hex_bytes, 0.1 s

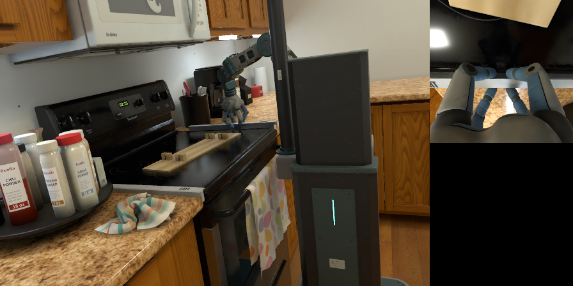R 62 347 1720, 7 97 21, -37 -17 91, 37, tips 0 -28 156, 26 0 156, 0 28 157, -27 0 156. Base. Camera 1297, -3 24 97, 99 14 0

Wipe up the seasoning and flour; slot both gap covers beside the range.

7FF80280986685C815C288007FF80D800800800800800800800800800800800800
